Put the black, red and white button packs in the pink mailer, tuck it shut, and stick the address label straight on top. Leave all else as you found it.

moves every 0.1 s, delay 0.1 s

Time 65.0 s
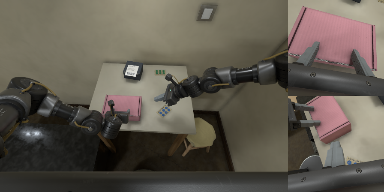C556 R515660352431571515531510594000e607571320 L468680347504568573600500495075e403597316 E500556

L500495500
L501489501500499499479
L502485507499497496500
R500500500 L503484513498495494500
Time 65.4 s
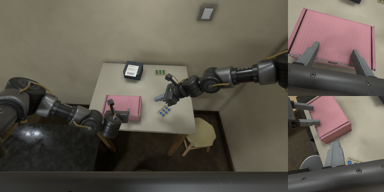C556 R515660352431571515531510594000e607571320 L468677347504568573600499495075e402597315 E500556

L503487522498492490500
L505491528498489487500
L505493531498488486500e499521483
L506494532498488485500e504517488
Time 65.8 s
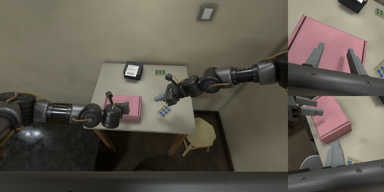C556 R515660352431571515531510594000e607571320 L470672355505570571599486507054e395606306 E500556

L507494532498488485500e508515491
L506495530497488486500e511514493
L505495529498489486500e511510497
L504496527499489485500e510507499
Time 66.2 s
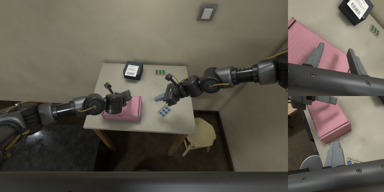C556 R515660352431571515531510594000e607571320 L472670368507572569591466525054e398613301 E500556

L504498526501489485500e508504500
L504500524502490485500e507503500
L503501523503490484500e506504499
L502501522503490484500
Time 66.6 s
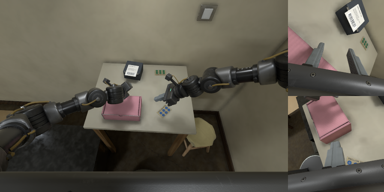C556 R515660352431571515531510594000e607571320 L474669380512569571576448538054e402615301 E500556

L502501522503490485500
L502501522503490485500
L502502522503490485500
L502501522503490484500
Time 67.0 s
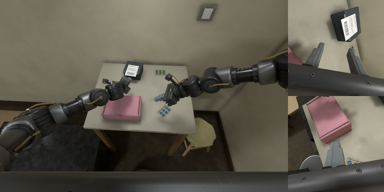C556 R515660352431571515531510594000e607571320 L475670389516563576556431546054e407618300 E500556

L501501523503490484500e515504501
L502502522503490484500e517504502
L501501522503490485500e519504502
L502502519503491487500e519505501
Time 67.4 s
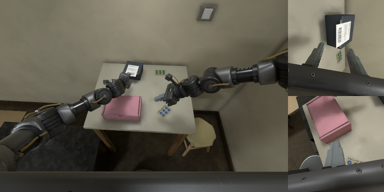C556 R515660352431571515531510594000e607571320 L476671399519556581531419550054e413620301 E500556

L501500515502493490500
L501501510501495493500
L500499505501497496500
hold
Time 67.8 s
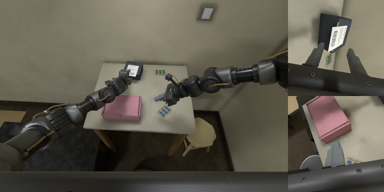C556 R515660352431571515531510594000e607571320 L476671406518551584512414550054e420621301 E500556

hold
hold
L501503504
L502506509
